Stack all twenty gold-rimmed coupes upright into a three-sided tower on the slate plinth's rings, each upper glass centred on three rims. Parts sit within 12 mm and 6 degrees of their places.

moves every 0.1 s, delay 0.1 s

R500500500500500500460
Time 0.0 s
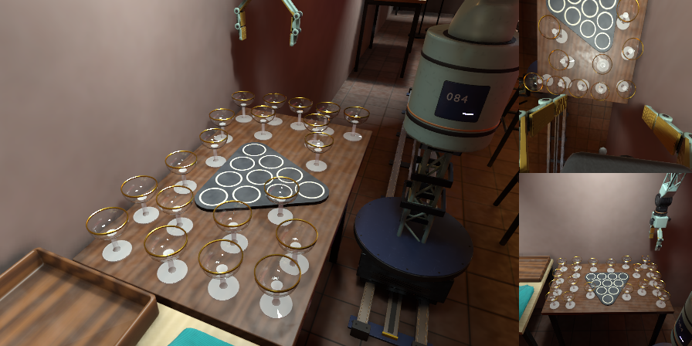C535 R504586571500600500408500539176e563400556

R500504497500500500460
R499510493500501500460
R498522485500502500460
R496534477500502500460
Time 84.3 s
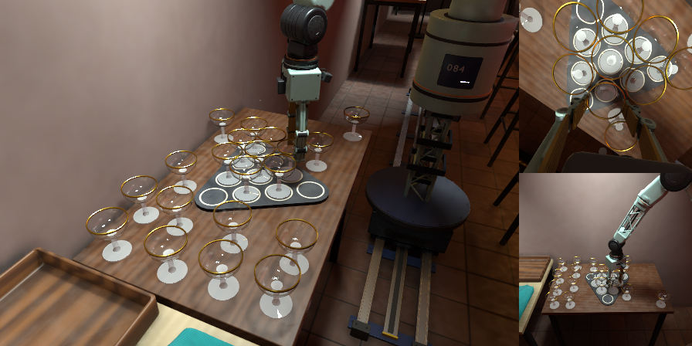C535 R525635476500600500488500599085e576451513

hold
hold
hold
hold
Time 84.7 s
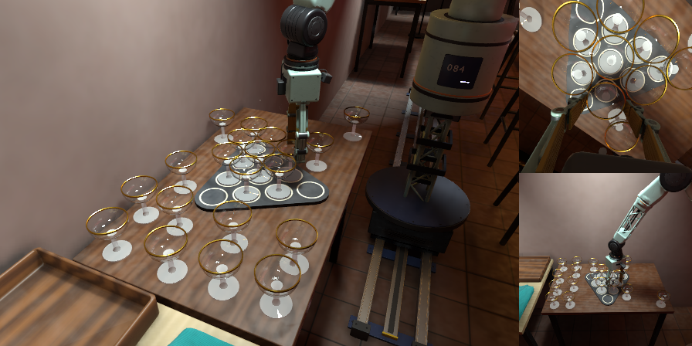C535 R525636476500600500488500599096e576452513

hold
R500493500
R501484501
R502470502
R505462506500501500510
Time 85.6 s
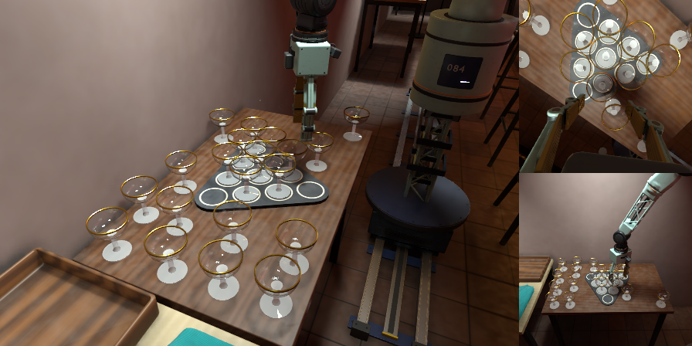C535 R531620483499600499490501600106e583435520

R539502543501505499500
R539504543501505498500
R540505543501505498500
R540506543502505498500
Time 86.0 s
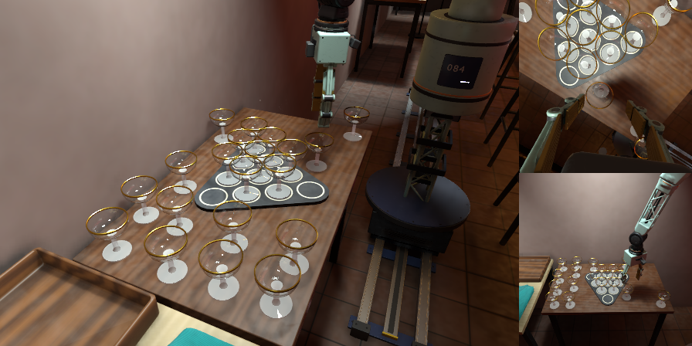C535 R547619500498600499497501600106e586426527

R540506544502505498500
R539505543502505498500
R539505543501505498500
R539506542501504498500
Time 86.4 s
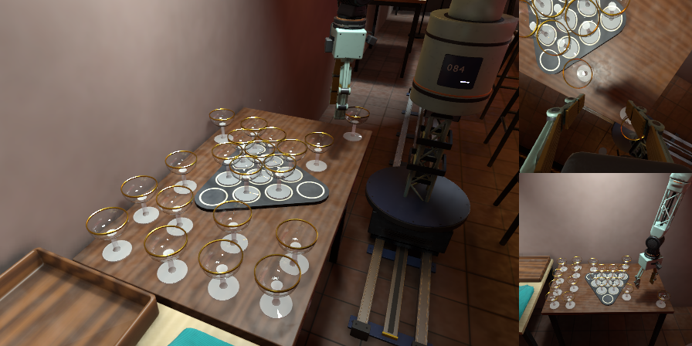C535 R563621518498600499504501600106e587422533

R537506541501504498500
R535505537501504498500
R531507532501504498500
R525510527501503498500
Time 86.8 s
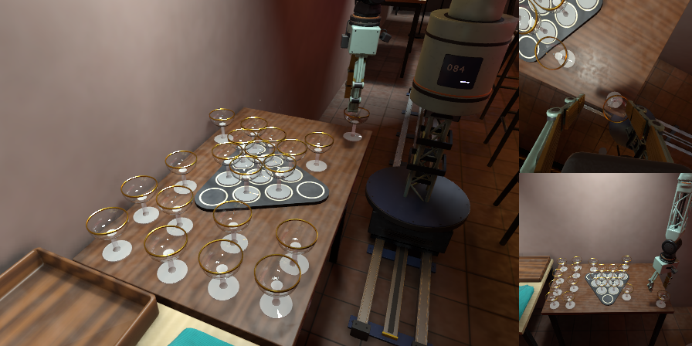C535 R578623534498600499511501599106e584420538

R515511517
R506511508
R501508502
hold
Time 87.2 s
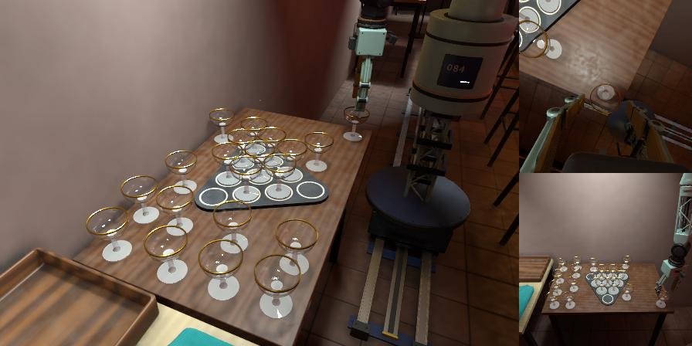C535 R585627542499600499513501599106e580425540

hold
hold
R500500500500501500500
hold
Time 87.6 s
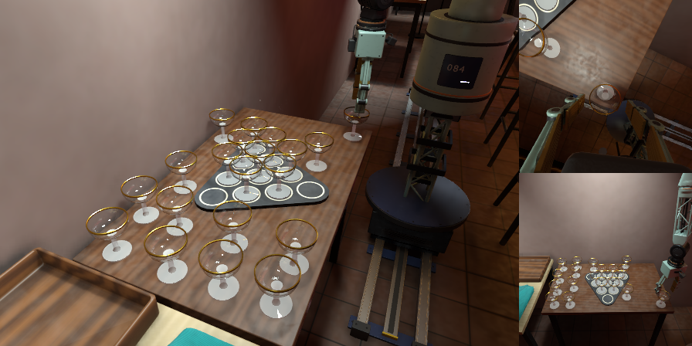C535 R585628542500600500513500599106e579425540

R500503500
R500510499
R500517499
R500522500
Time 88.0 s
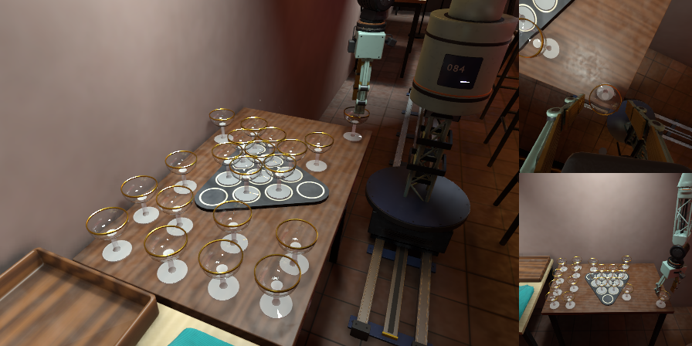C535 R585630542500600500514500599106e578427539

R500522500
R499517500
R500509500
R500503500
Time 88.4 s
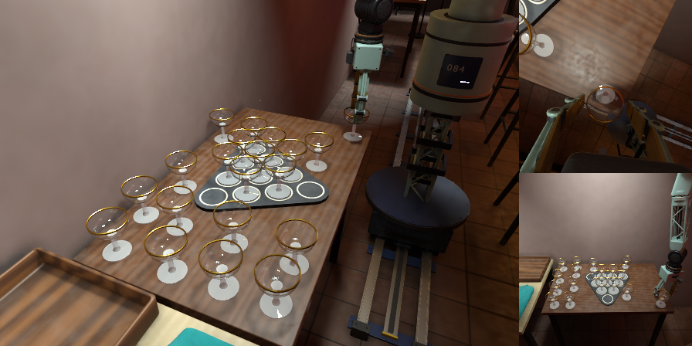C535 R585637542501600500514500599106e572436536

hold
hold
R500500500500500500460
R500500500500500500460
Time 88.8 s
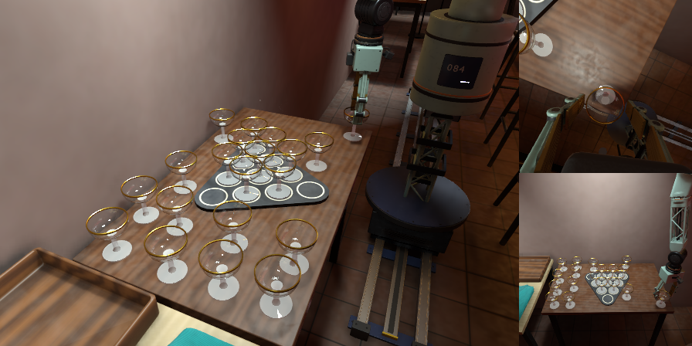C535 R585639542500600500514500599106e572437536

R500500500500500500460
R500500500500500500460
R500500500500500500460
R500500500500500500490
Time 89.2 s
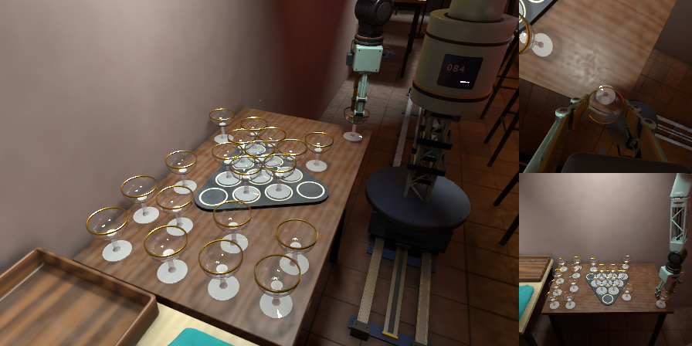C535 R585639542500600500514500599085e572437536

R500498500500500500490
R500492500500500500490
R500483500
R500470500
R499459497
